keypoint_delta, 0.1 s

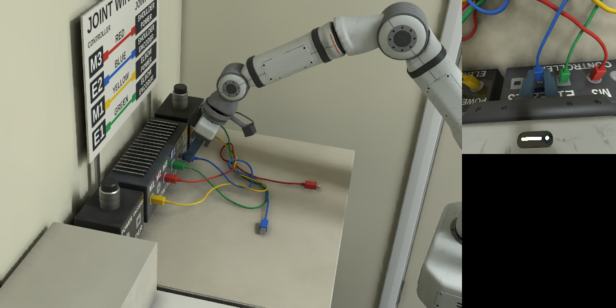R -46 813 1387, -42 90 9, -22 0 -98, 15. Camera 868, 3 50 86, 100 -6 0

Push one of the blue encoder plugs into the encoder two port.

R491501502496499486502499515
